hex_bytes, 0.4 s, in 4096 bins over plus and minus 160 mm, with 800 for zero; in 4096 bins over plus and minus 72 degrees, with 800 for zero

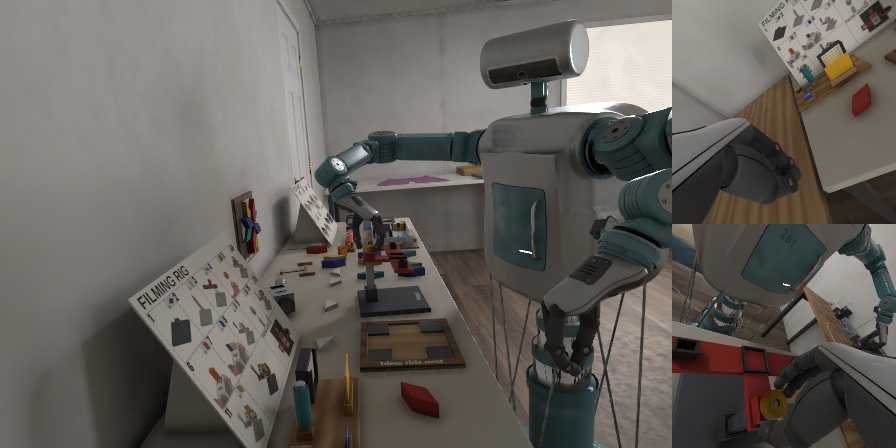R 61 287 1127, -2 100 -1, 74 1 -67, 40, tips 15 19 125, 24 74 126, 6 74 125. L 275 300 507, 0 100 -1, 97 0 25, 0, tips 14 -44 124, 24 -51 125, 6 -53 125. Base. Camera 454, -2 19 98, 100 8 0

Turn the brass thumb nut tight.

8088057FA7F8805330964800800800800800800800800800800800800800800800FFF800800800800800800800800800800800800
